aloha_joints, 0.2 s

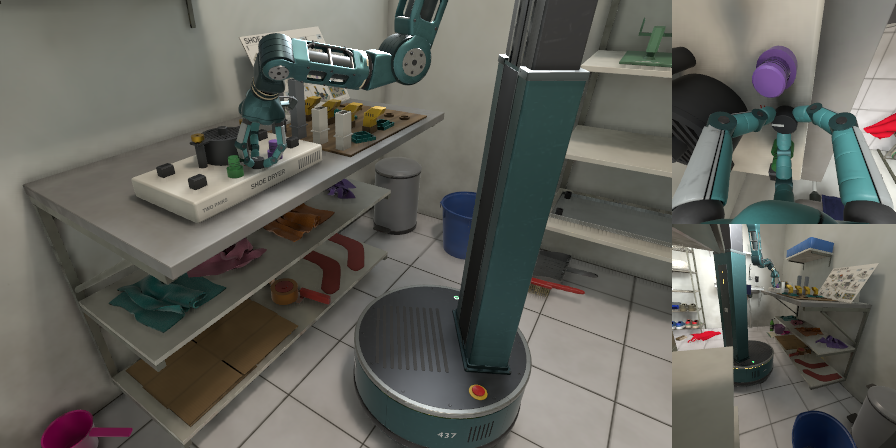R joints -26 11 92 -43 -89 -93, 478 105 867, 20 3 -98, -47 88 -7, 24, tips 0 -20 151, 18 10 151, -18 10 150. Torso joints 761. Base. Camera 204 947 1199, 10 -86 -50, -99 -10 -2
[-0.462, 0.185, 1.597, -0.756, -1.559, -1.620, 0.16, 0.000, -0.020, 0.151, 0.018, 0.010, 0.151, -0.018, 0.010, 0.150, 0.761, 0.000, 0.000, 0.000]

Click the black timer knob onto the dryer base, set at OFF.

[-0.460, 0.184, 1.599, -0.754, -1.563, -1.625, 0.06, 0.000, 0.009, 0.133, -0.018, -0.010, 0.123, 0.017, -0.009, 0.124, 0.760, 0.000, 0.000, 0.000]
